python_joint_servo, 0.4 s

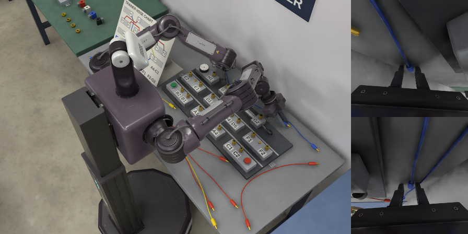R joints 101 3 -138 57 -80 -1 34, 642 -268 18, 21 -64 -74, 95 31 0, 26. L joints 102 1 -132 65 -72 -14 22, 670 171 18, 49 50 -71, -72 70 0, 26. Torso joints 640. Base. Camera -255 -766 1333, 33 50 -80, 81 -59 -4
right.servo_j([1.761, 0.059, -2.403, 0.990, -1.397, -0.012, 0.596])
right.gripper.move(0.026)
left.servo_j([1.776, 0.023, -2.305, 1.139, -1.258, -0.253, 0.386])
left.gripper.move(0.026)
torso.move(0.640)
base.move(0.000, 0.000, 0.000)

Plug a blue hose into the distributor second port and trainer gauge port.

right.servo_j([1.752, 0.053, -2.404, 0.971, -1.399, -0.007, 0.595])
right.gripper.move(0.000)
left.servo_j([1.771, 0.020, -2.308, 1.132, -1.255, -0.253, 0.384])
left.gripper.move(0.000)
